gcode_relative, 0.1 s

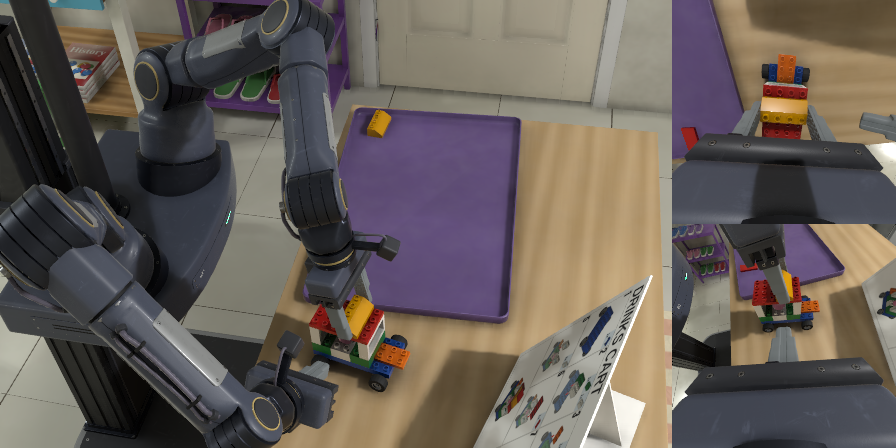R 449 -308 120, 16 81 -57, 98 -19 0, 0. L 474 -193 112, 18 -3 -98, -21 -98 -1, 63. Base. Camera 691 -958 1093, -21 68 -71, 97 22 -7

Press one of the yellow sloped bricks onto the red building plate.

T2 G91 G1 X0.0 Y0.0 Z0.0 A0.0 B0.0 C0.0 S75.7
